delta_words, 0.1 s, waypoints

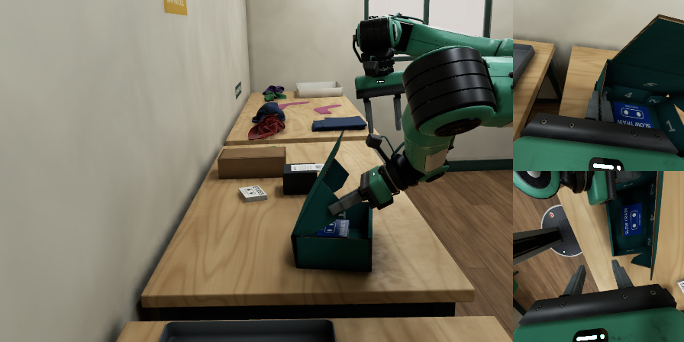R 287 228 1173, 10 99 -2, -97 10 21, 51. L 150 371 1028, -84 51 19, 22 -1 98, 2. Base. Camera 1316, -1 26 96, 100 5 0

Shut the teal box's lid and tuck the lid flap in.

R left 64 up 32 near 10 tipright 2 L left 1 down 2 away 1 tipright 1 close 2 B500500500
